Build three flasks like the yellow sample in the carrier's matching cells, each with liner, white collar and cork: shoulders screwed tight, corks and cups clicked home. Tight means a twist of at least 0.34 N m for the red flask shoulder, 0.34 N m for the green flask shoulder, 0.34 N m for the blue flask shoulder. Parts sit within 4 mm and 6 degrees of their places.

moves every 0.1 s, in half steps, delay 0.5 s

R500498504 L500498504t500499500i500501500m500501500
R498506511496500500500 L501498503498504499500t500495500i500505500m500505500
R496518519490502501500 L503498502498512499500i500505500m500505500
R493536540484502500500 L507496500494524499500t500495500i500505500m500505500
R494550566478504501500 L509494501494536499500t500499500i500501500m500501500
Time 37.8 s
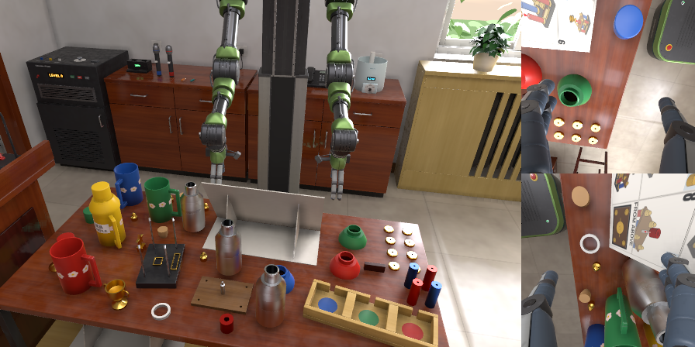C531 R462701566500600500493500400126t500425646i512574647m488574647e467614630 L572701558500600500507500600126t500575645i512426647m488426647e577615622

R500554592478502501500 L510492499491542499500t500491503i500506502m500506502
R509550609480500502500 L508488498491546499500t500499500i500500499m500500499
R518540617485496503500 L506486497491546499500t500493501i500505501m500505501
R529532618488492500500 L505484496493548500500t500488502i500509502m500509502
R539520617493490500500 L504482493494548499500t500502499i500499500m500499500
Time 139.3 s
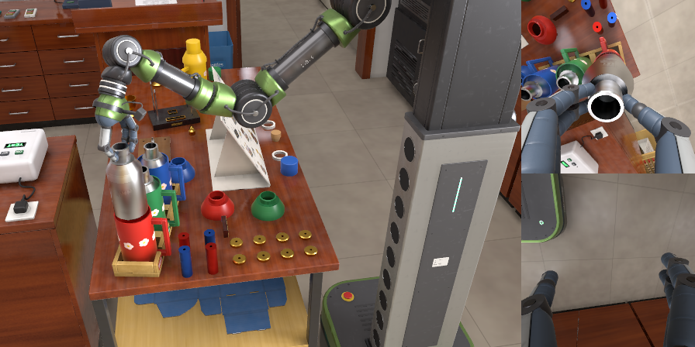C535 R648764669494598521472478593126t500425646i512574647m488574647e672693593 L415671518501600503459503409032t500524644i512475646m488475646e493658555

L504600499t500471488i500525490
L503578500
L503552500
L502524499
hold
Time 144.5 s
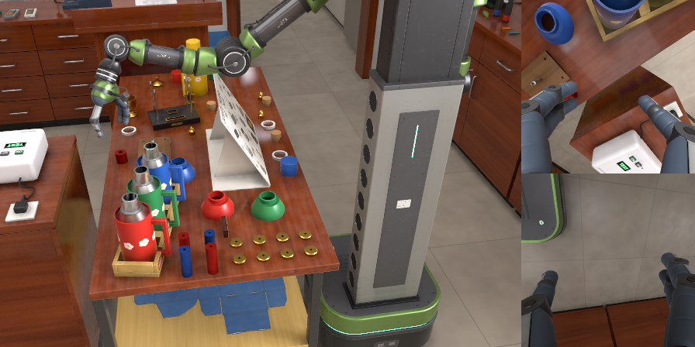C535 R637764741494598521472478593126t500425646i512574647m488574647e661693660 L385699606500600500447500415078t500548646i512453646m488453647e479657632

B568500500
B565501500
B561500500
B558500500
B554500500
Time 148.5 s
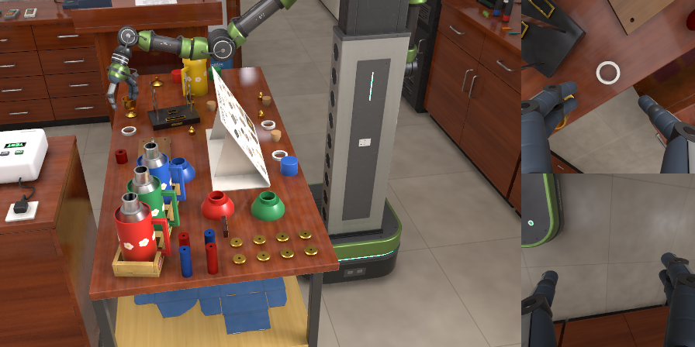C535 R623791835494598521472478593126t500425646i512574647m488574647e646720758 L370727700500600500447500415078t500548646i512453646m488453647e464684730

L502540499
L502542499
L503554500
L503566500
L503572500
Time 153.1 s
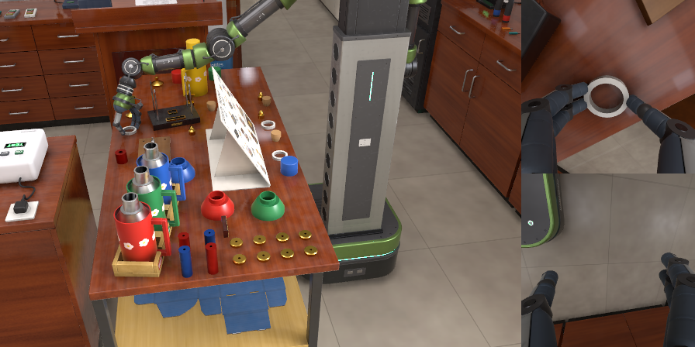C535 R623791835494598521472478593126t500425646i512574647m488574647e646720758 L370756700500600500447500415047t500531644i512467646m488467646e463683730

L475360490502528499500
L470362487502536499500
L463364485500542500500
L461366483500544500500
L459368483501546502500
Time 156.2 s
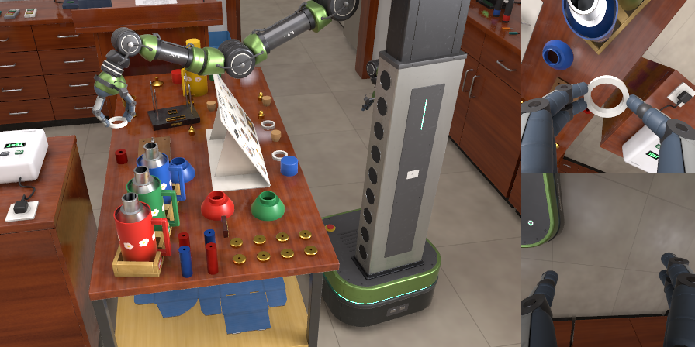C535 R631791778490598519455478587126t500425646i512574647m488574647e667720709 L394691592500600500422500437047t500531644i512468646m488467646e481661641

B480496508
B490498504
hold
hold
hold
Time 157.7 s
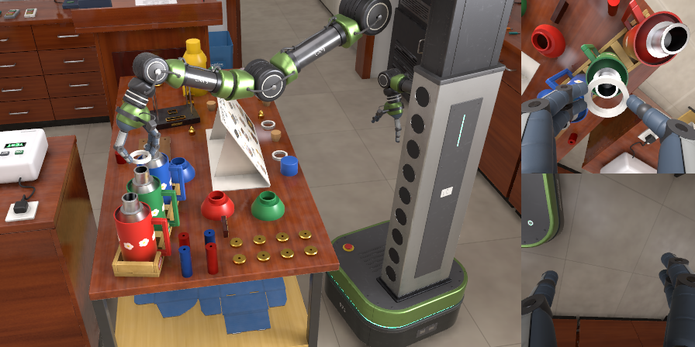C535 R638791753489598518448478583126t500425646i512574647m488574647e681720685 L418691548500600500428500431047t500531644i512468646m488467646e503661600

hold
hold
hold
hold
hold
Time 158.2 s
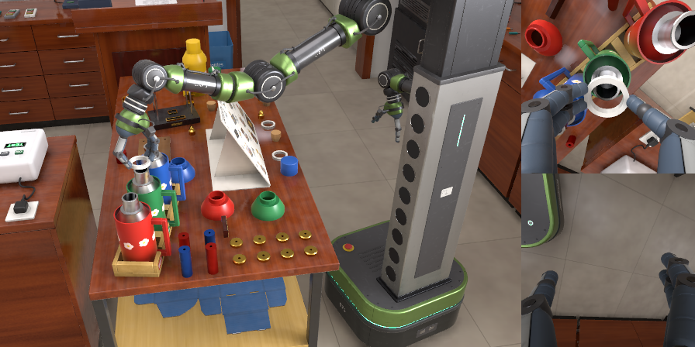C535 R638791753489598518448478583126t500425646i512574647m488574647e681720685 L416697550500600501428500431047t500531644i512468646m488467646e503663601

hold
L504496499
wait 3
L504504499502500499500
L504510499503500497500
L505514496
L503514497503500497500
L503512497
L503510500
hold
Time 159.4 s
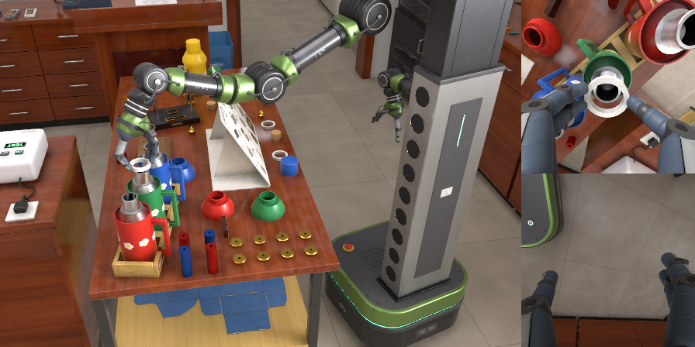C535 R638791753489598518448478583126t500425646i512574647m488574647e681720685 L416698550499600501428500431047t500531644i512468646m488467646e503664601

hold
L503500500
hold
hold
L503520500
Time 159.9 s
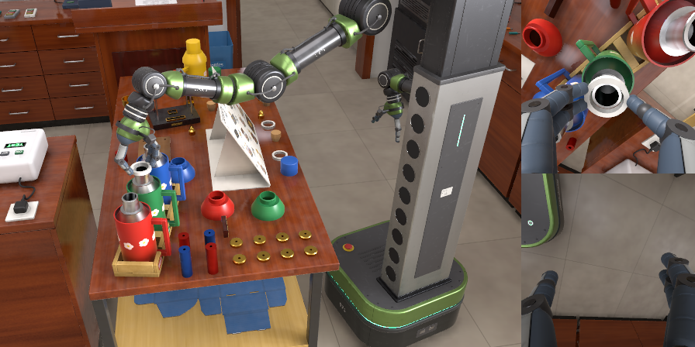C535 R638791753489598518448478583126t500425646i512574647m488574647e681720685 L416701549501600503428503431047t500531644i512468646m488467646e503663600

L503540500
L503548500
L503538500
L503520500
L504508499
hold
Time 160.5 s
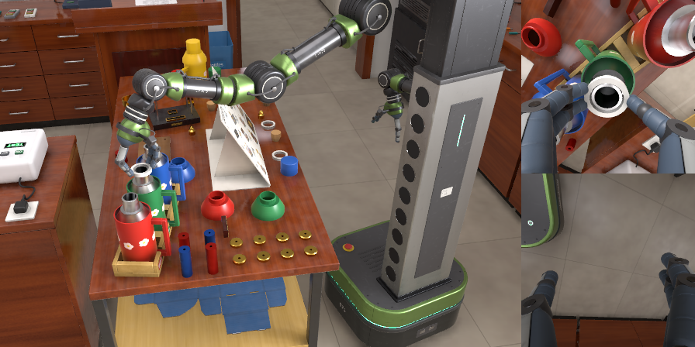C535 R638791753489598518448478583126t500425646i512574647m488574647e681720685 L416703550501600503428503431047t500531644i512468646m488467646e503663601

hold
hold
Lt500477494i500522494m500522494
L503498500t500492499i500508499m500508499
L503496500t500501500i500499500m500499500
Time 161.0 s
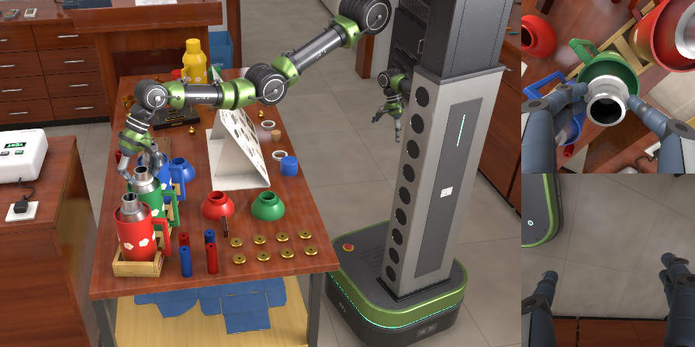C535 R638791753489598518448478583126t500425646i512574647m488574647e681720685 L416709550501600503428503431047t500531644i512468646m488467646e504665601

L503490500t500502500i500498500m500498500
L503468500t500502500i500497500m500497500
L508442503t500503500i500496500m500496500
L530422516t500513500i500488500m500488500
L558420529t500513500i500488500
L585440546498502501500i500491500m500492500
L601462555t500504500
L609486561497500500500
L607502558497500500500
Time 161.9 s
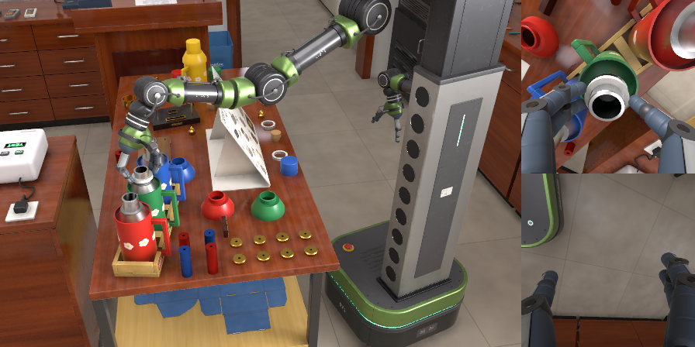C535 R638791753489598518448478583126t500425646i512574647m488574647e681720685 L417706550501600503428503431054t500535645i512464647m488464647e504665601

L583518547
L555528529
L527526513
L512516505
hold
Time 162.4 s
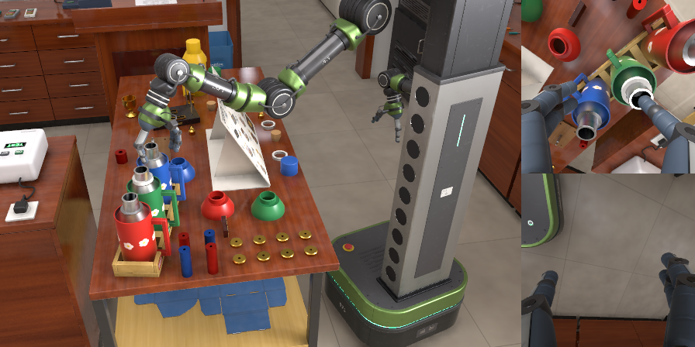C535 R638791753489598518448478583126t500425646i512574647m488574647e681720685 L432695558500600501427500431078t500548645i512453647m488453647e512680605

hold
hold
hold
R502494499e500494500 L502492499e500492500
R502482499e500482500 L502480499e500482500
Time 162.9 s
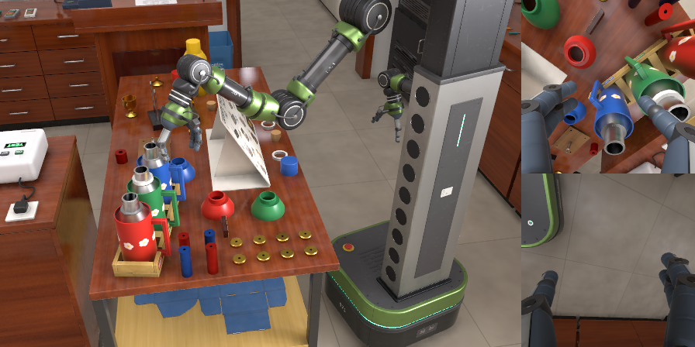C535 R638791753489598518448478583126t500425646i512574647m488574647e681720685 L443699564500600500427500431078t500548645i512453647m488453647e519691610

R502466499e500466500 L502464499e500466500
R503450500e500454500 L503450500e500454500
R503438500e500448500 L503436500e497444500
R503436500e500446500 L503434500e496442498
R502440499e500446500 L502436499e497442500
R502444499e500446500 L502442499e500444500
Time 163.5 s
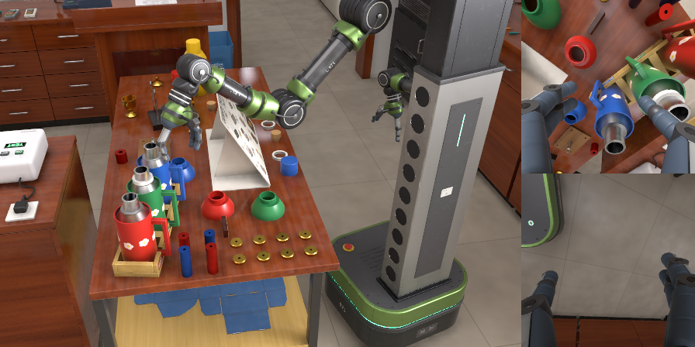C535 R638790753489598518448478583126t500425646i512574647m488574647e681719685 L443698564500600500427500431078t500548645i512453647m488453647e519690610

R502444499e500446500 L502442499e500444500
R502444499e500444500 L504442499e500444500
R503442500e500444500 L504442499e500444500
R503444500e500444500 L504442499e501444502
R501444502e498444501 L503444500e500444500
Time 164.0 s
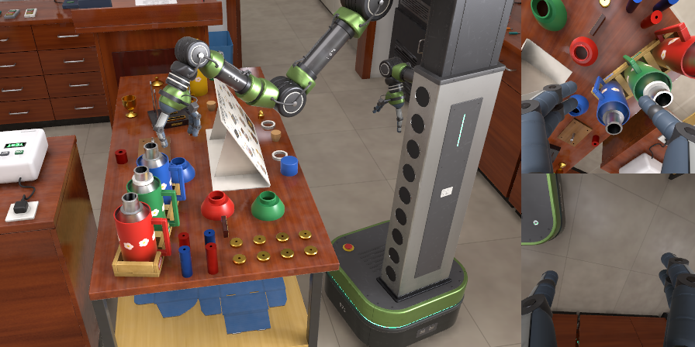C535 R638778753489598518448478583126t500425646i512574647m488574647e681709685 L443686564500600500427500431078t500548645i512453647m488453647e519679610

R500444500e500444500 L503442500e500444500
R500442500e500444500 L503442500e500444500
R502442499e500444500 L502442499e500444500
R503442500e500444500 L502440499e500442500
R503446500e500444500 L502444499e501444502
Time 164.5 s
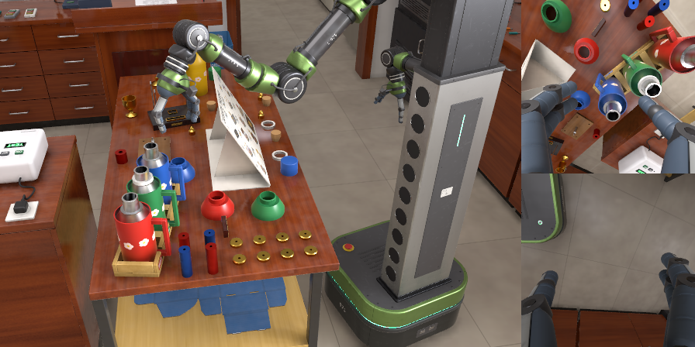C535 R638766753489598518448478583126t500425646i512574647m488574647e681698685 L443674564500600500427500431078t500548645i512453647m488453647e519668610

R503456500e498444501 L503454500e504450502
R502470499e498458501 L503470500e505464503
hold
hold
hold
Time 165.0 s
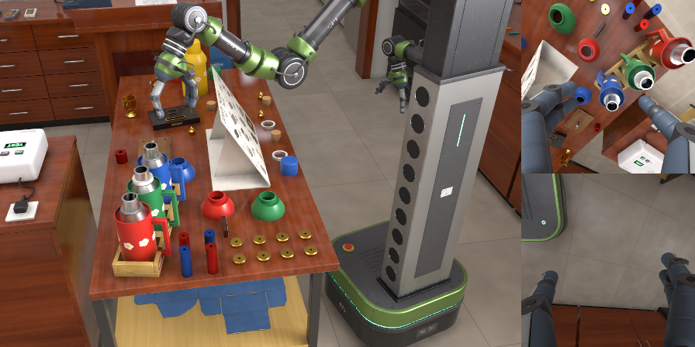C535 R638755753489598518448478583126t500425646i512574647m488574647e681686685 L443663564500600500427500431078t500548645i512453647m488453647e519656610

hold
L521508521500496500500
L542520545500492500500
R503500500 L566536573500488500500
L577542589500486500500
L584548597500484500500
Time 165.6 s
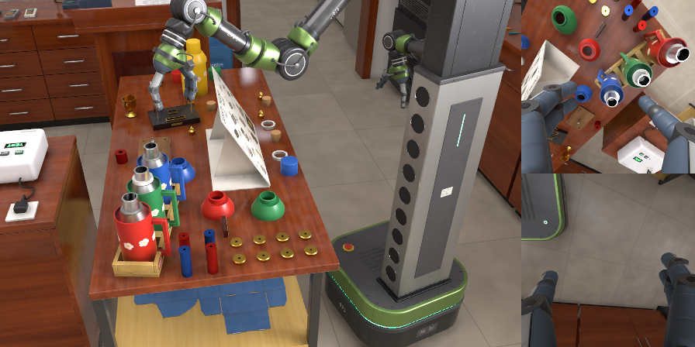C535 R638750753489598518448478583126t500425646i512574647m488574647e681679685 L443658564500600500427500431078t500548645i512453647m488453647e519650610

L587550600500484500500
L587552600500482500500
L588552601502482499500
L588552601502482499500
L588550601502484499500
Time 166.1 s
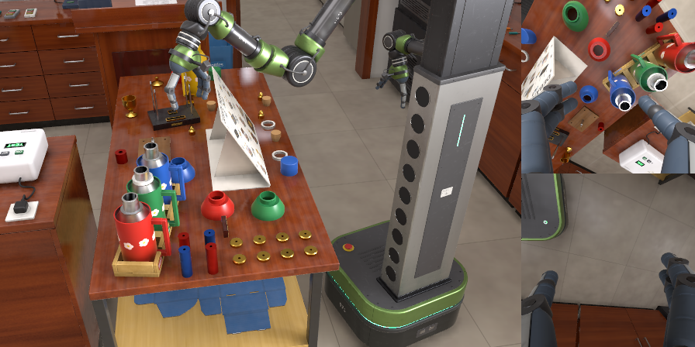C535 R638750753489598518448478583126t500425646i512574647m488574647e681679685 L452664576500600500432500427078t500548645i512453647m488453647e526658616

L588550601502484499500
L587550600502484499500
L587552600502484499500
L587552600502484499500
L587552600502482499500
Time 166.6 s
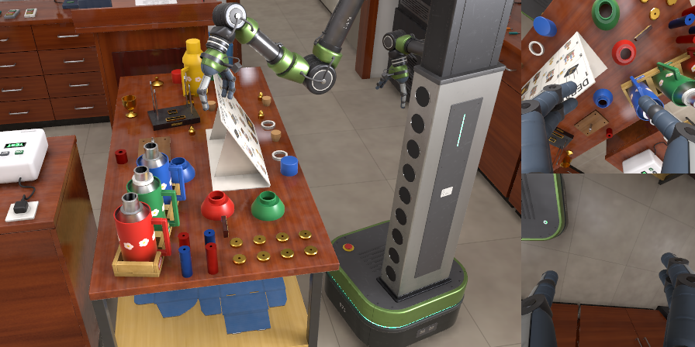C535 R638750753489598518448478583126t500425646i512574647m488574647e681679685 L470675596499600500442499419078t500548645i512453647m488453647e543671630

L588550598502482499500
L588550598502482499500
L588552598500484500500
L584558597500484500500
L581566594502484499500
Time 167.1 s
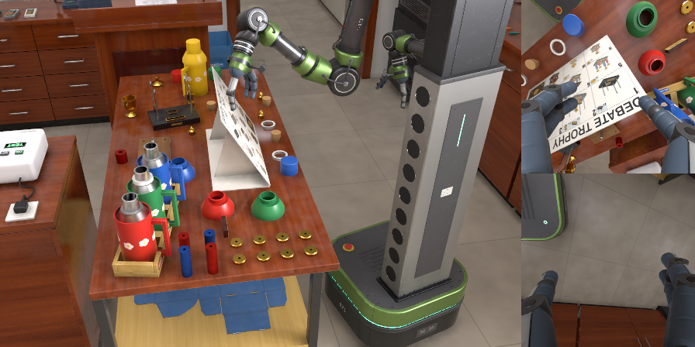C535 R638750753489598518448478583126t500425646i512574647m488574647e681679685 L487685617499600500451499413078t500548645i512453647m488453647e565677640

L574578584502486499500
L567594574502488499500
L553612558502490499500
L540624542502492499500
L522634526
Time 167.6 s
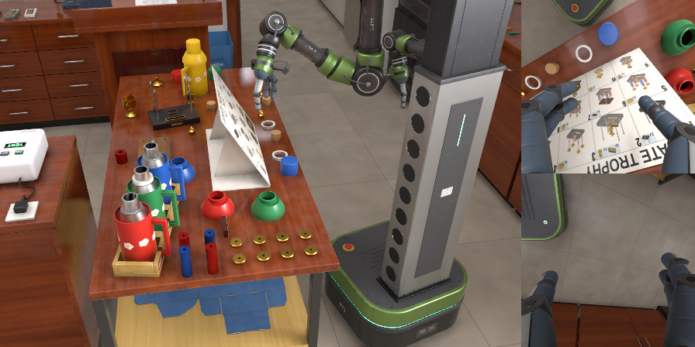C535 R638750753489598518448478583126t500425646i512574647m488574647e681679685 L504696637499600499462499407078t500548645i512453647m488453647e586678641

L515638514
L507638505
L504634502
L502612499
L502586499
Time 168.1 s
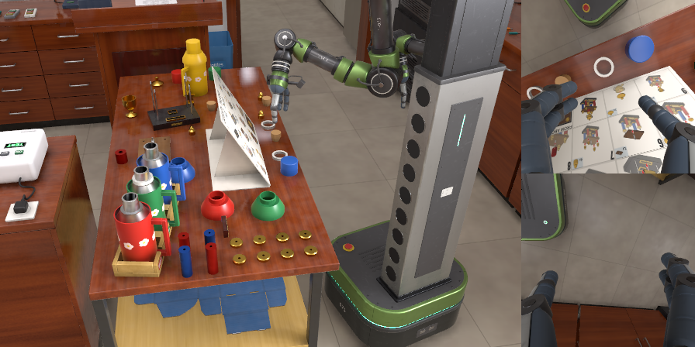C535 R638750753489598518448478583126t500425646i512574647m488574647e681679685 L516717650500600499470499405078t500548645i512453647m488453647e598676634

L502550499
hold
hold
hold
hold
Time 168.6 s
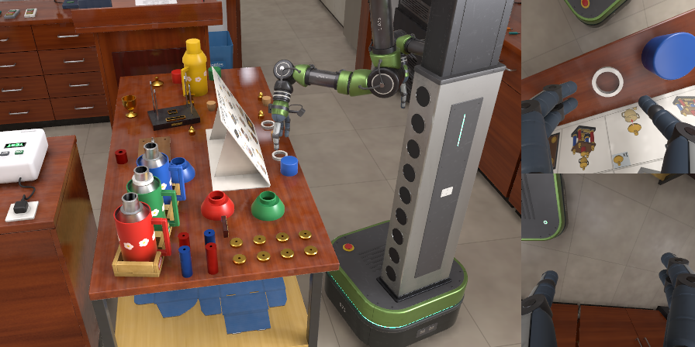C535 R638750753489598518448478583126t500425646i512574647m488574647e681679685 L517744652500600499470499405078t500548645i512453647m488453647e599676632

hold
hold
L500500497
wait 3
L499514498t500495500i500504500m500504500
L500528500t500494500i500505500m500505500
L500542500503498500500
L500544500t500495500i500505500m500505500
L502534499t500495500i500505500m500505500
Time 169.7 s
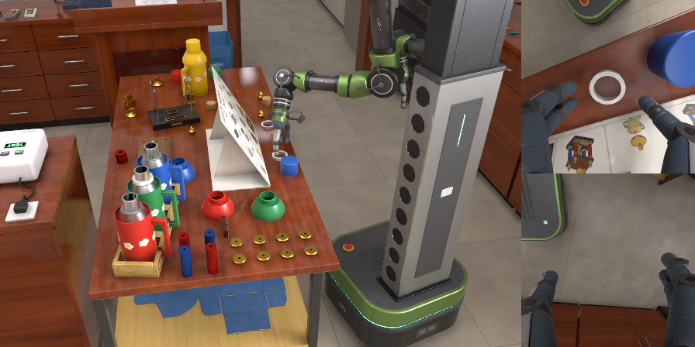C535 R638750753489598518448478583126t500425646i512574647m488574647e681679685 L517749652500600499470499405078t500548645i512453647m488453647e599676633

L502520499500500500500t500495500i500505500m500505500
Lt500495500i500505500m500505500
L502500499t500495500i500505500m500505500
Lt500495500i500505500m500505500
Lt500495500i500505500m500505500
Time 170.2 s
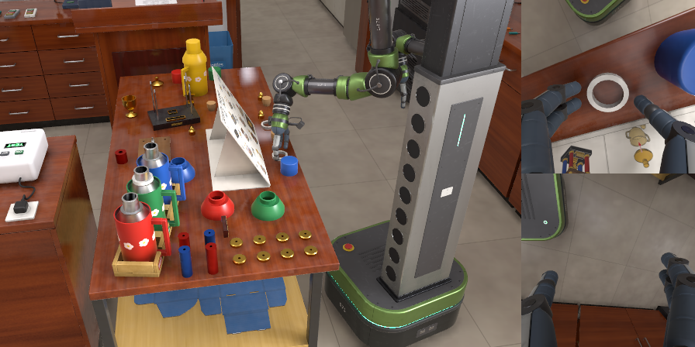C535 R638750753489598518448478583126t500425646i512574647m488574647e681679685 L517755652500600500471500404066t500541645i512459647m488459647e597676633

Lt500499500i500505500m500505500
Lt500494499i500505499m500505499
L502498499t500481495i500515497m500515497
L502480499t500468489i500523494m500523494
L502456499t500467487i500525493m500525493
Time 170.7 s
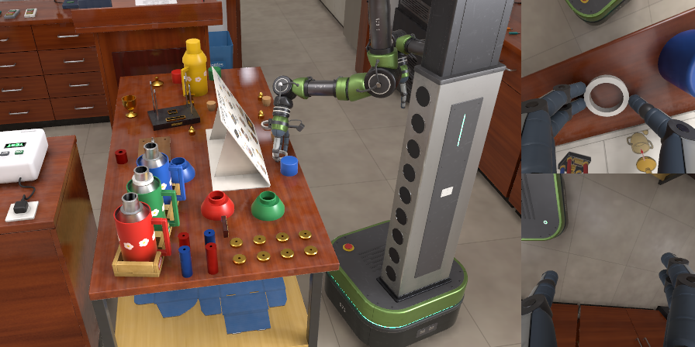C535 R638750753489598518448478583126t500425646i512574647m488574647e681679685 L517757652500600500471500404052t500534645i512465647m488465647e597677634

L499420498t500467487i500527492m500527492
L499390498t500468488i500528492
L499368498
L500358497
L495356494500502500500
L485356486
L472360477500506500500
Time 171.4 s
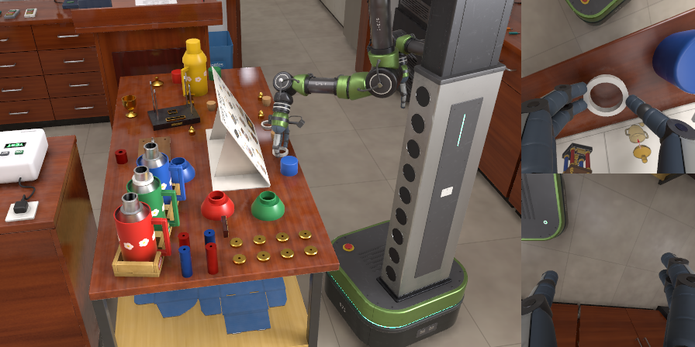C535 R638750753489598518448478583126t500425646i512574647m488574647e681679685 L517751652500600500471500404047t500531644i512466646m488467646e598676633

L457366466499508498500
L439378455499510498500
L425390444499512498500
L414404435500512500500
L406412428500514500500
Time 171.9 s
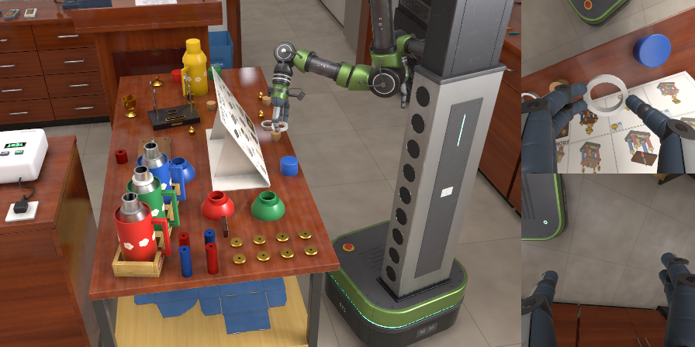C535 R638750753489598518448478583126t500425646i512574647m488574647e681679685 L516723651499600500470500405047t500531644i512466646m488467646e600676633

L403418425498514501500
L400420425498516501500
L402422427498516501500
L402422427498516501500
L403422425498516501500
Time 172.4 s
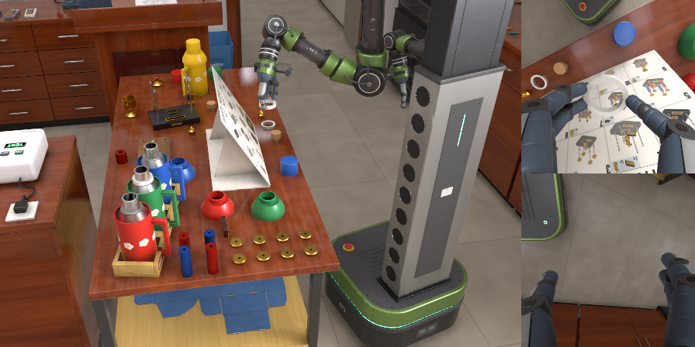C535 R638750753489598518448478583126t500425646i512574647m488574647e681679685 L503699643500600501463501407047t500531644i512466646m488467646e586678640

L402420424498516501500
L403422425500516500500
L402420427501516502500
L402422427500514503500
L403420425500514503500
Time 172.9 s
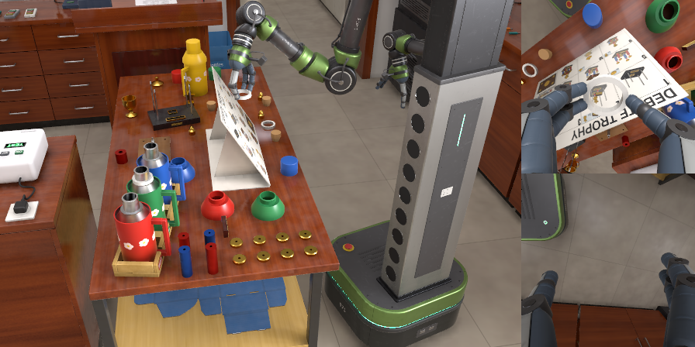C535 R638750753489598518448478583126t500425646i512574647m488574647e681679685 L483683628500600501454501411047t500531644i512466646m488467646e561677642

L403420425498514501500
L404420427500516503500
L404420427500516503500
L404420427500516503500
L403422425500516503500
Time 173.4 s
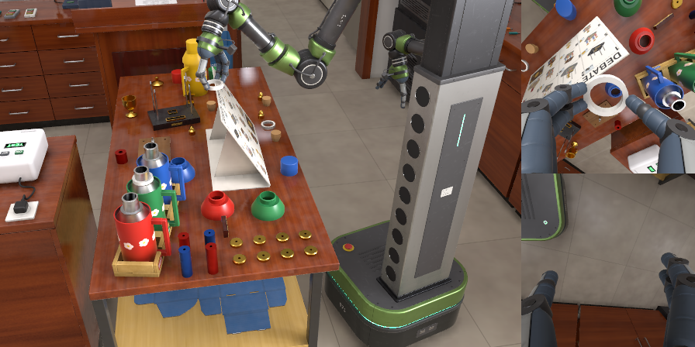C535 R638750753489598518448478583126t500425646i512574647m488574647e681679685 L462667613501600501444501417047t500531644i512466646m488467646e536668636

L400426425500516503500
L400454425500516503500
L402492427500516503500
L421544439500512503500
L446590459500508503500
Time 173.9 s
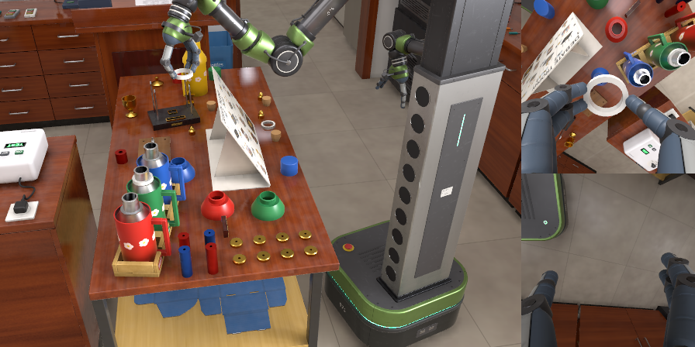C535 R638750753489598518448478583126t500425646i512574647m488574647e681679685 L441652599501600501435501424047t500531644i512466646m488467646e516652627

L473624478
L492642491
L500648497
L504648499
L504646499
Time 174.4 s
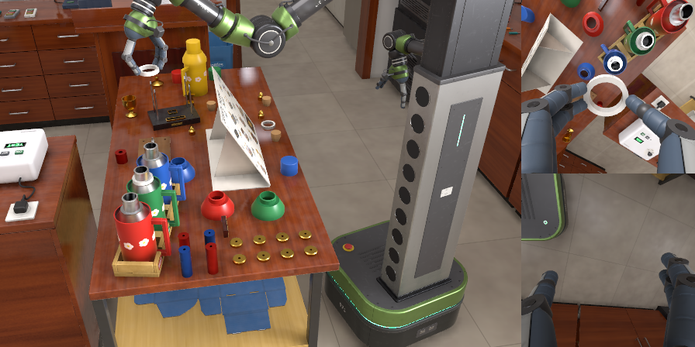C535 R638750753489598518448478583126t500425646i512574647m488574647e681679685 L421645584501600501427501431047t500531644i512466646m488467646e503635618

L504644499
L503626500t500477490i500522493m500521493
L504602502t500489497i500513497m500513497
L504566502t500516512i500490507m500490507
Lt500515512i500492507m500492507
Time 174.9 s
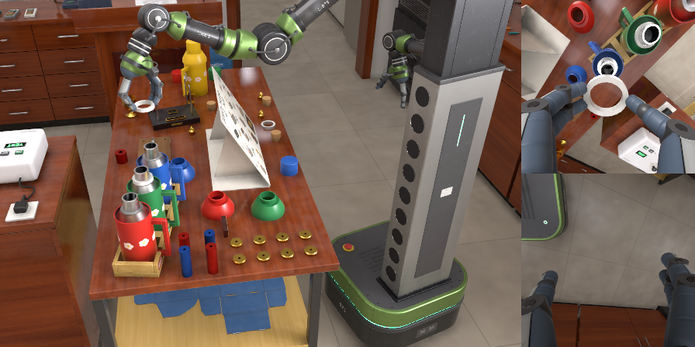C535 R638750753489598518448478583126t500425646i512574647m488574647e681679685 L417672581500600501426501432047t500531644i512466646m488467646e508642618

Lt500511509i500495505m500495505
Lt500502503i500501502
L503498497t500497501i500504501m500503501
Lt500496500i500505500m500504500
Lt500495500i500505500m500505500
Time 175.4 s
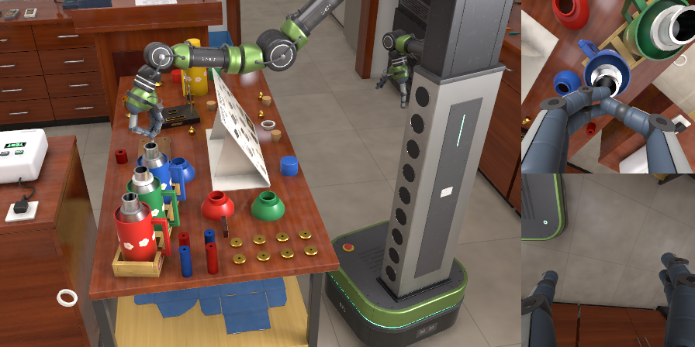C535 R638750753489598518448478583126t500425646i512574647m488574647e681679685 L417697581500600501426501432000t500501636i512493641m488493641e512647620

Lt500495500i500506500m500505500
Lm500505500
Lt500495498i500504498m500504499
L503498500t500483491i500513493m500513494
Lt500474483i500522488m500521489
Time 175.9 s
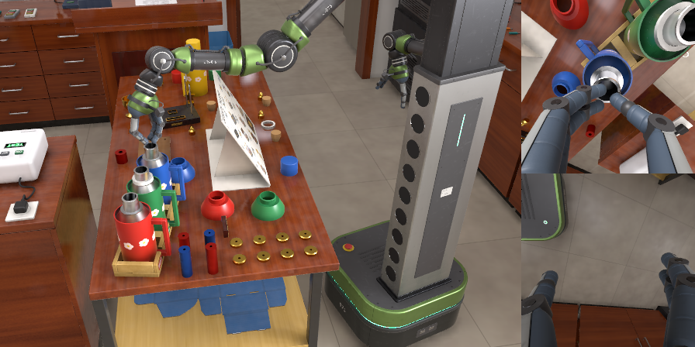C535 R638750753489598518448478583126t500425646i512574647m488574647e681679685 L417698581500600501426500432004t500510645i512490647m488489647e513647620

Lt500474483i500522488m500521488
Lt500482489i500516492m500515492
Lt500491495i500509496m500508496
Lt500497498i500503498m500503498
Lt500503501i500499501m500498501
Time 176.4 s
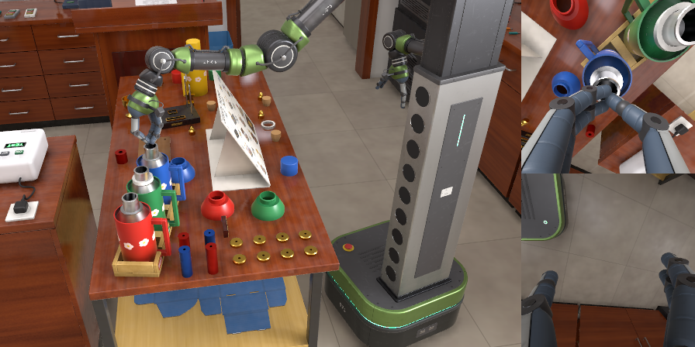C535 R638750753489598518448478583126t500425646i512574647m488574647e681679685 L417698581500600501426500432000t500504644i512496646m488495646e513647620

Lt500504501i500498501m500497501
Li500498501
hold
hold
Lt500502500i500498500
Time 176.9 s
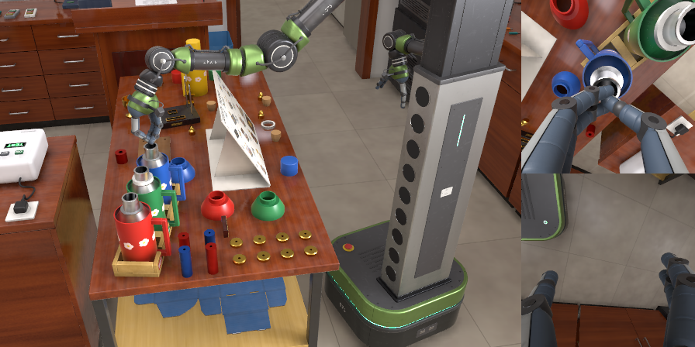C535 R638750753489598518448478583126t500425646i512574647m488574647e681679685 L417698581500600501426500432000t500500642i512498645m488497645e513647620

hold
Lt500503501
hold
Li500498501
hold
